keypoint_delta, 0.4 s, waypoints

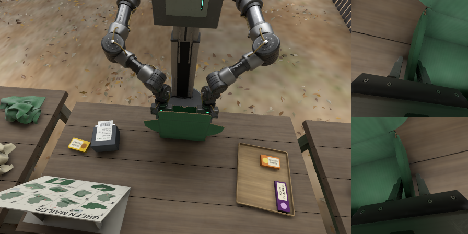R -68 864 507, -3 93 -36, -100 0 8, 33. L 171 865 495, -3 93 -36, -100 0 8, 34. Base. Camera 1690, 1 84 54, 100 -1 0

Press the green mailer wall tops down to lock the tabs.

R500502502504497491495497493 L499503502502497491502496491 B500500500
